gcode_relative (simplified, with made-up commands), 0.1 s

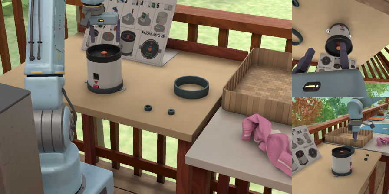R 550 169 1016, 0 1 -100, -48 88 1, 72. Camera -670 -627 1572, 79 39 -47, 44 -90 0

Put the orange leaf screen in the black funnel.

M2
